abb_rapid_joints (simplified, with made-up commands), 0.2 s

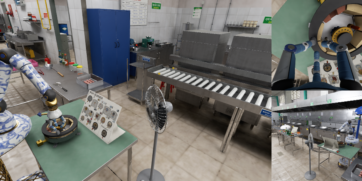R joints 18 21 -43 129 23 37 -89, 248 -289 151, -1 -1 -100, 98 18 -1, 31, tips 0 -23 146, 20 12 146, -20 12 147. Torso joints 593. Base. Camera -287 -1165 880, 81 40 -44, 45 -89 3
MoveAbsJ [18.3,21.0,-43.0,129.1,22.9,37.1,-88.5], v10, fine, tool0;
g_MoveTo 30.8;
Set_thumb [0.0,-23.4,146.4];
Set_index [20.2,11.7,146.5];
Set_middle [-20.3,11.6,146.6];
Set_torso [592.9];
Set_base [0.0,0.0,0.0];

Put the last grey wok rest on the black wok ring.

MoveAbsJ [9.7,20.6,-43.2,127.1,20.5,38.9,-77.8], v300, fine, tool0;
g_MoveTo 38.0;
Set_thumb [0.0,-27.2,146.7];
Set_index [23.2,13.8,146.5];
Set_middle [-23.4,13.6,146.6];
Set_base [0.0,-0.1,0.0];
